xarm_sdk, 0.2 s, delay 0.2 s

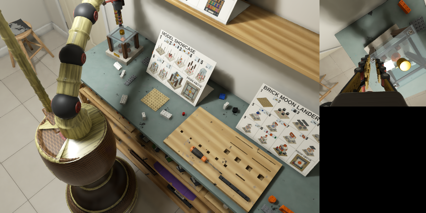R 643 529 192, 0 0 -100, -32 -95 0, 15. Base. Camera -55 -830 1298, 35 47 -81, 79 -61 -1
arm.set_servo_cartesian([643.3, 529.2, 192.0, -179.9, -0.1, -18.4])
arm.set_gripper_position(97)
base.move(0.0, 0.0, 0.0)

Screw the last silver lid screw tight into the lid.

arm.set_servo_cartesian([644.1, 523.0, 191.1, -179.9, 0.0, 38.3])
base.move(-0.1, 0.2, 0.0)
